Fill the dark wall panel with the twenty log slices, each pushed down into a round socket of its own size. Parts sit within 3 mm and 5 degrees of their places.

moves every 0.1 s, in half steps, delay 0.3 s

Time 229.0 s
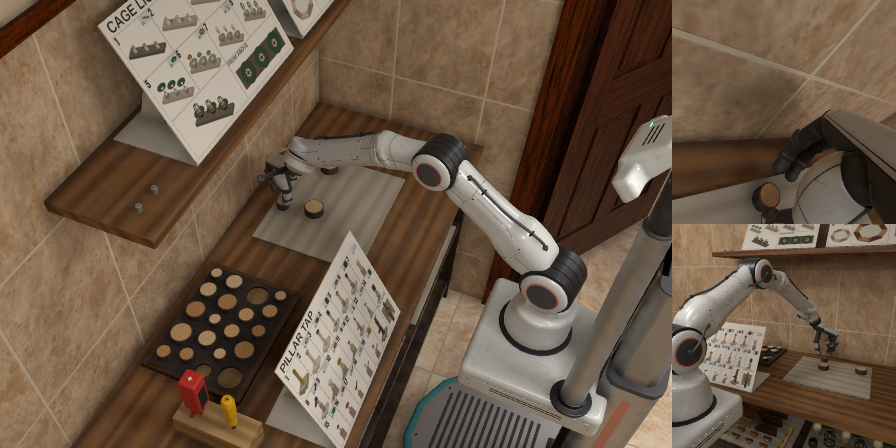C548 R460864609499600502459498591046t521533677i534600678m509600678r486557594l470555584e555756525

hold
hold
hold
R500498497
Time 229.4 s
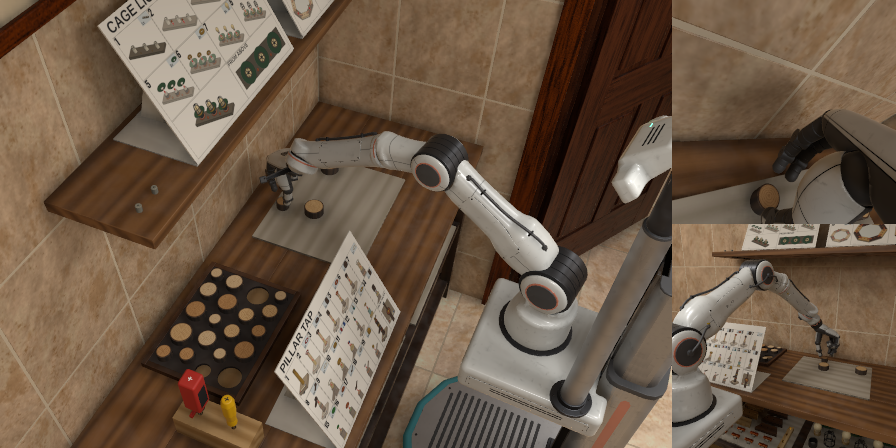C548 R460865609498600503459497591046t521533677i534600678m509600678r486557594l470555584e555756525

R499498496
hold
hold
hold
R502520499t500506500i500494500m500495500
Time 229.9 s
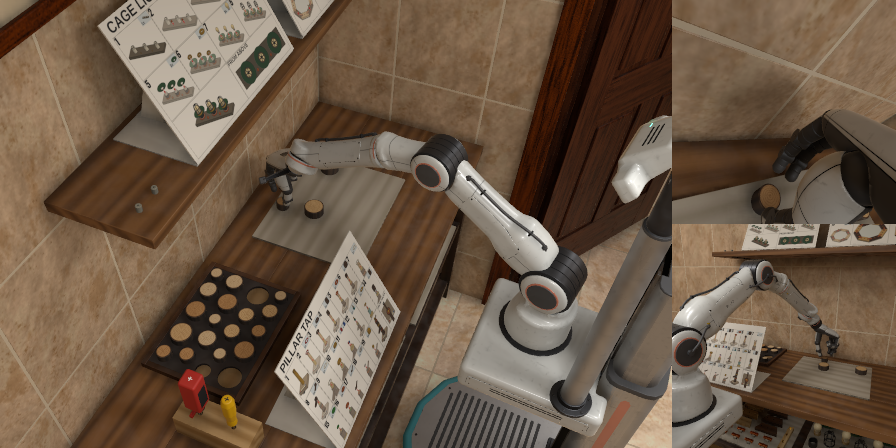C548 R460865609498600503459497591046t521533677i534600678m509600678r486557594l470555584e555756525

R503540498
R503536498i500494500m500495500
R502514499t500505500i500494500m500495500
Rt500505500i500494500m500495500
Rt500500499i500497500m500499500
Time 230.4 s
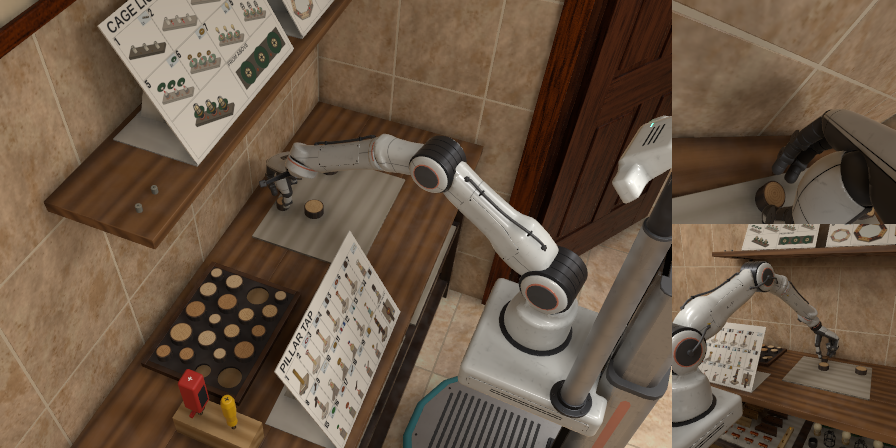C548 R460870609499600503459497591036t521538677i534595678m509595678r486557594l470555584e554759526

Rt500505499i499498499m500499499r500500499
Rt501510497i499496498m500497498r500500496l500501497
R502494499t501514497i499495498m500495498l501501496
R502472499i499494498r500500496
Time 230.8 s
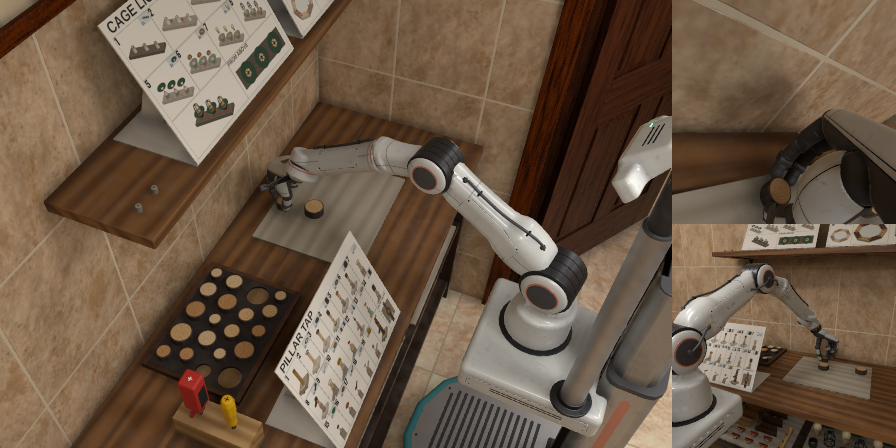C548 R460871609498600503459497591032t521538677i534591679m509593678r486557594l470555584e554759526

R502450496500498500500i499493498m500494498r500500496l501501496
R496442481500490500500r500500496
R490452458499484498500r500501496l500501497
R480466431499478498500r500501496l500501497
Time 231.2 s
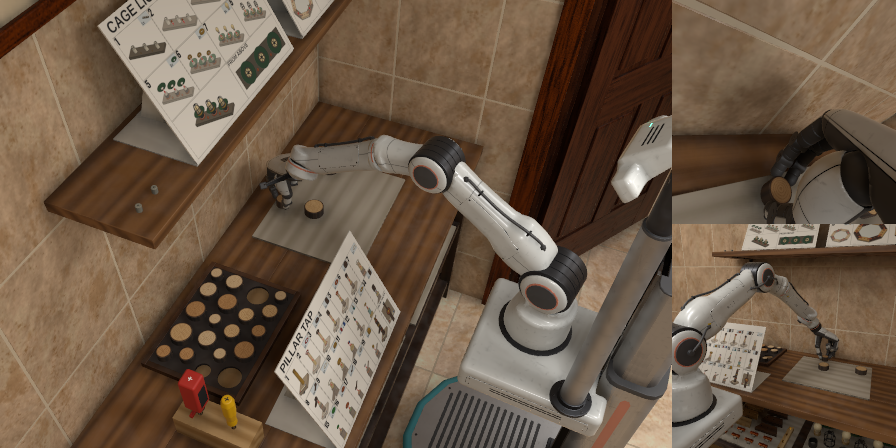C548 R459868609498600503459496591030t521541676i534591678m509593678r486557589l470556581e554758526

R474476408500474500500
R472486398500472500500r500501496l500501497
R472494395498472501500
R471500396497472500500r499501497l500501497
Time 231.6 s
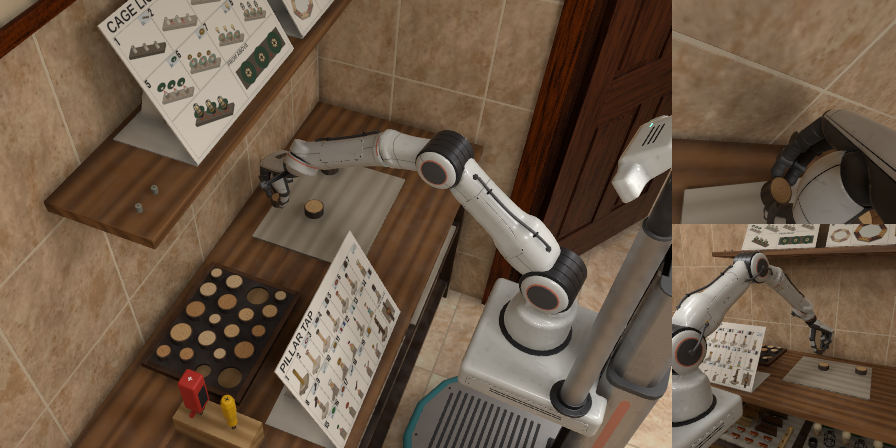C548 R456859598498600503447496585030t521541676i534591678m509592678r486558584l470558576e557750521

R471500396497472500500
R471500396497472500500r499502498
R472498398498472501500
R472498395498470501500
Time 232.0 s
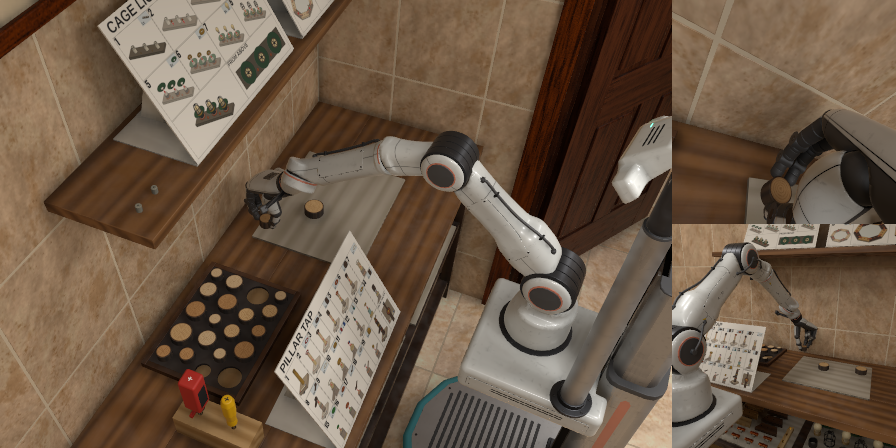C548 R449858575498600503430496571030t521541676i534591678m509592678r486559581l469559573e558743513

R472500395497472500500
R469500394497472500500
R471500396497470500500
R472498398497470502500
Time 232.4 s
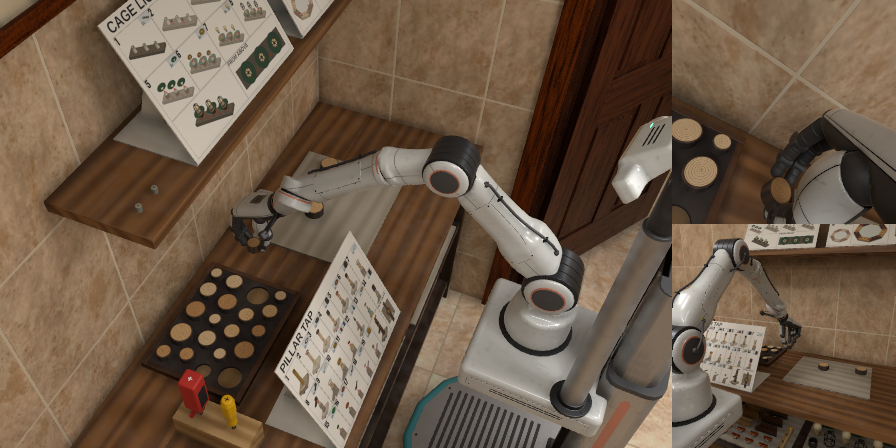C548 R443857552497600503416496555030t521541676i534591678m509592678r485560580l469559572e558740505

R471498396497472502500
R471500396497472500500
R471500396497472500500
R471500393496472501500
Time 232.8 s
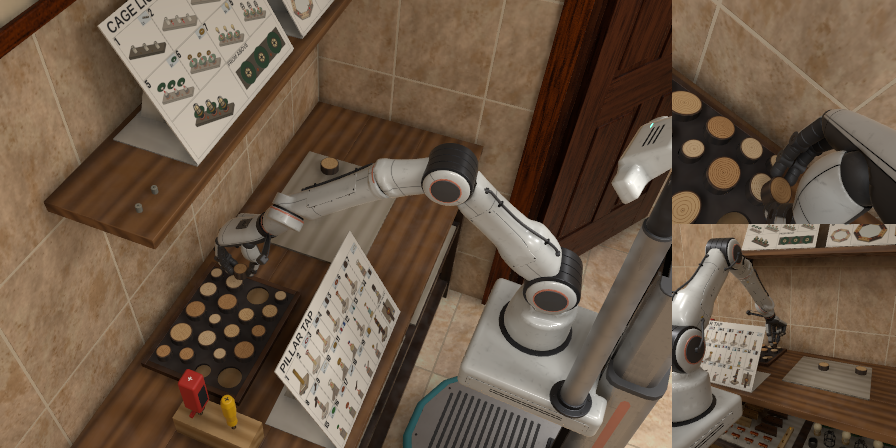C548 R435857527497600502406496533030t521541676i534591678m509592678r485560580l469559572e556739497

R469498394497472502500
R469498394497470502500
R471498396498470501500
R471498396497472500500
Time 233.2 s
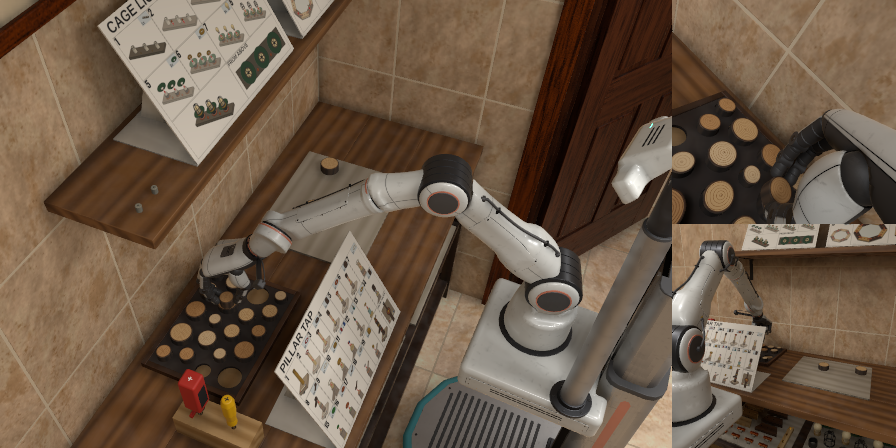C548 R428858504497600501401497513030t521541676i534591678m509592678r485560580l469559572e552741491

R471500396496472501500
R473510406497474502500
R476516421497478502500
R484522443497482502500
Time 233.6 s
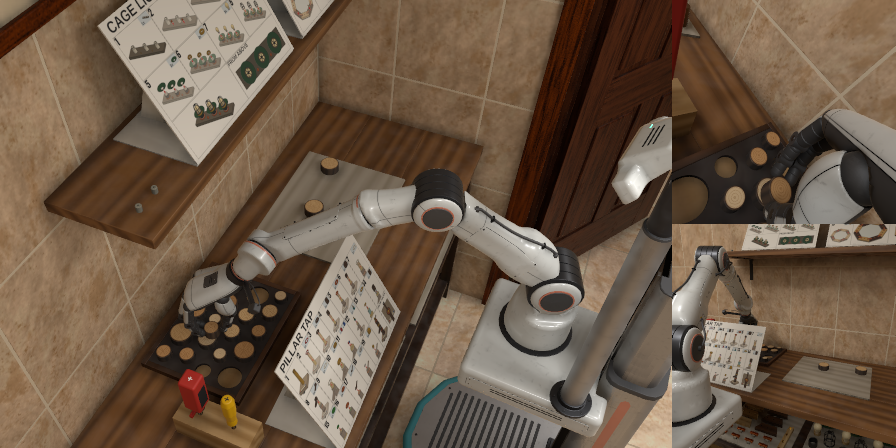C548 R423858484497600501400497493030t521541676i534591678m509592678r485560580l469559572e549745486

R491526467497486502500t502512497m499494498r500501499
R498518487
hold
hold
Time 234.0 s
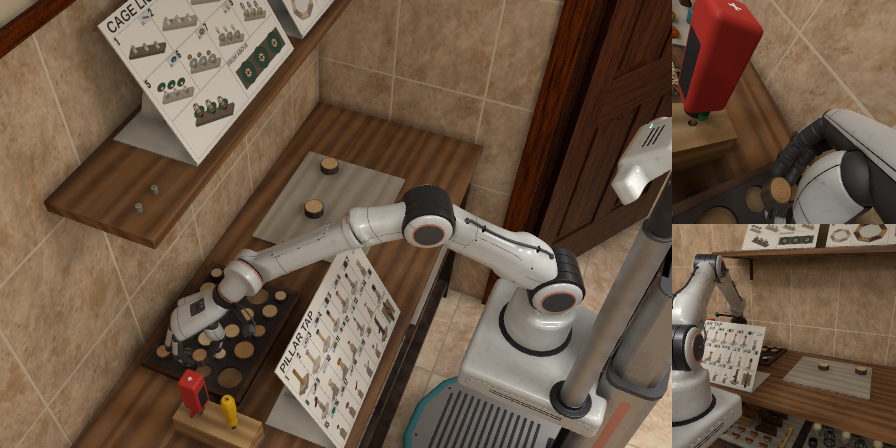C548 R418862469497600500403497478030t521541676i534591678m509592678r485560580l469559572e544751481

R501498502
R501500502
R506510501
R508520501
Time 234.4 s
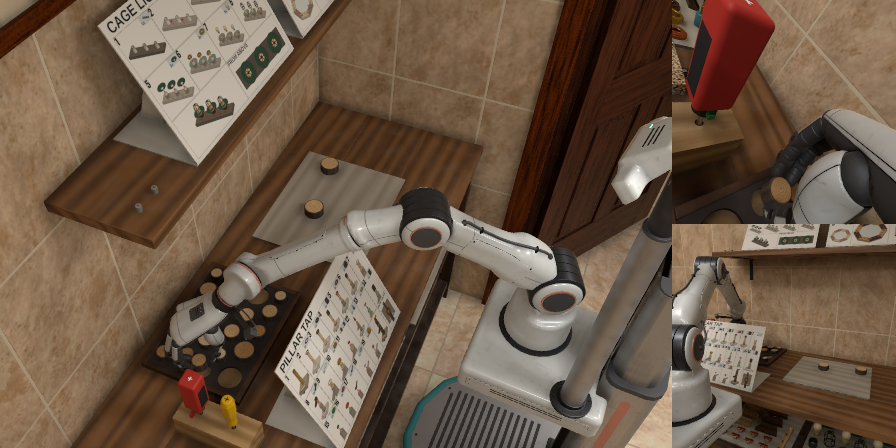C548 R418864468496600499403496476030t522541676i534591678m508592678r486561579l469559572e543753481

R507522500
R503518500
R503514500
R503512500
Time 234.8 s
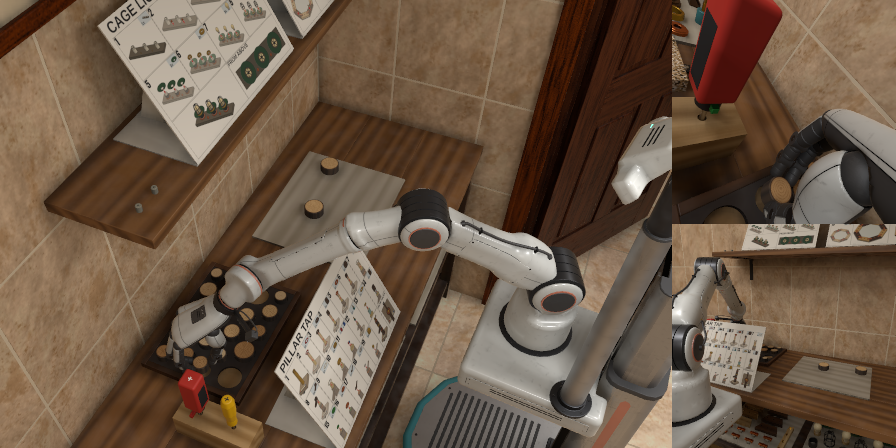C548 R418868468496600499403496476030t522541676i534591678m508592678r486561579l469559572e542754481

R503512500
R503512500
R503508500
hold
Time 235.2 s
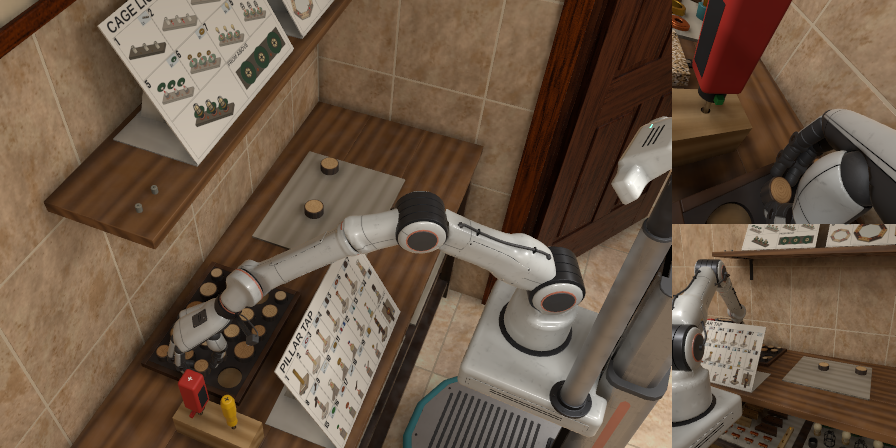C548 R418871468496600499403496476030t522541676i534591678m508592677r486561579l469559572e541756481

hold
R503502500t500506498i499497499m500497499
R503500500t500501500i500499500m500499500
Rt500499500i500501500m500501500
R504498502t500499500i500502500m500502500
R504496502t500498500i500503500m500503500
R503492500t500497500i500503500m500503500
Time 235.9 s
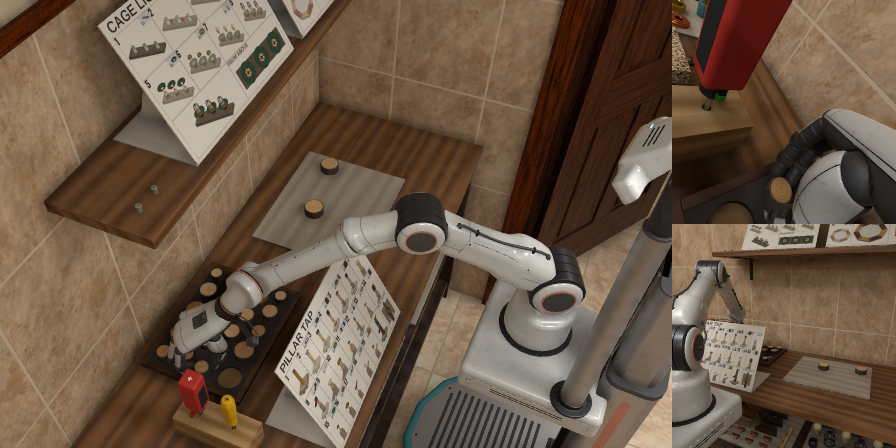C548 R418872468496600499403496476031t522539676i534591678m508592678r486561579l469559572e541756481

R503470500
R503448505i500502500r500498505l501498505
R512442524500502500500l500498505
R522454545500506500500r500498510l501497508
R532468570500508500500r500498507
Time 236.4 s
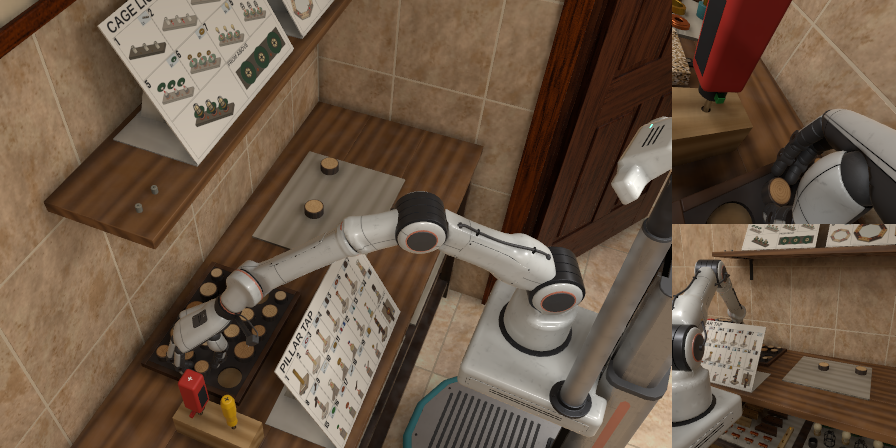C548 R418870468496600499403496476038t522537676i534595678m508596678r486561579l469559572e542755481

R539480590499508498500r500500505l500500504
R544490601499510498500i499501500r500500503l501500502
R546496603499510498500r500500503l501500502
R545498603502510499500l501500502
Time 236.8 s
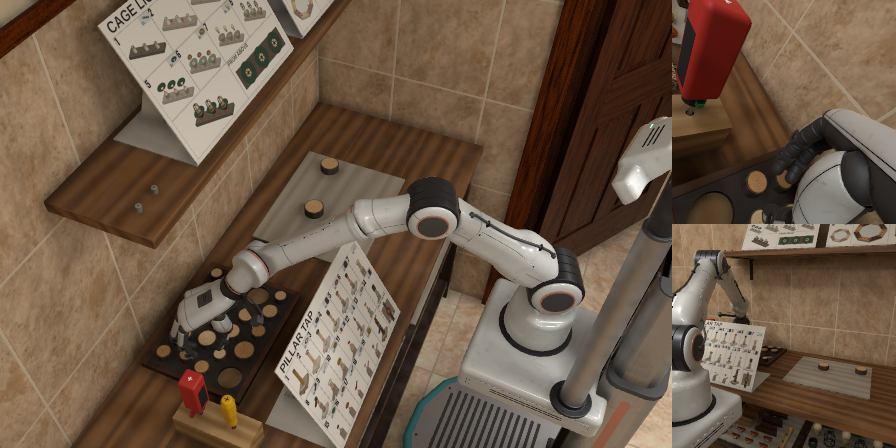C548 R423859480496600499402496481039t522536676i534596678m508596678r486558589l469556581e549745487

R544498601502510499500r500499502l500500502
R544500601502510499500
R544500601500508500500
R545500603499508498500
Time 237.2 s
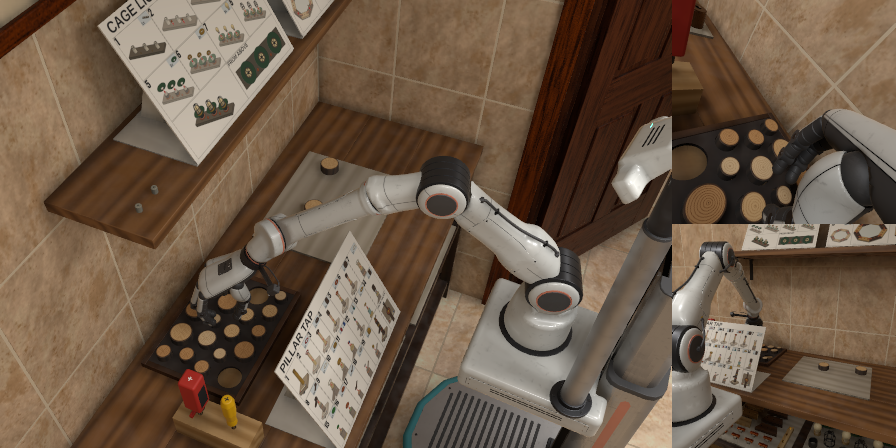C548 R431858499496600499401496487039t522536676i533597678m508596678r486558592l470556583e553741493

R547498601500510497500l501500501
R545496598502510499500
R545498598502510499500
R544500601502510499500
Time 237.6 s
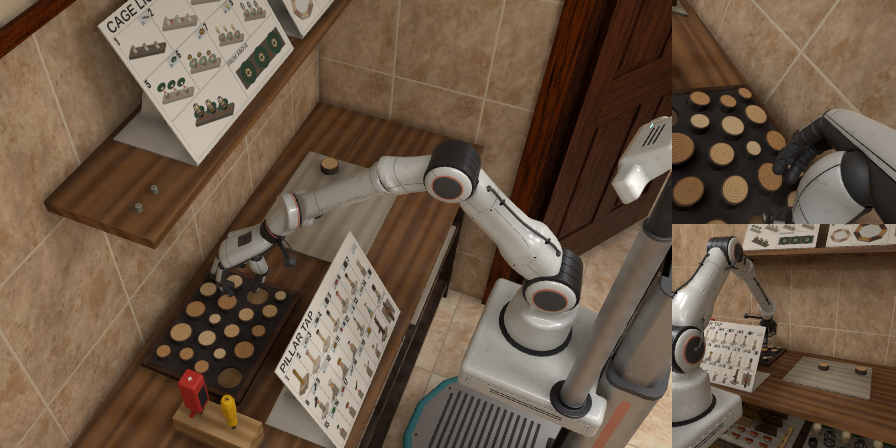C548 R441859521496600499400496494039t522536676i533597678m508596678r486557593l469556584e558738501

R544500601500510500500
R544500601500510500500
R544500601502510499500
R543498599502510499500
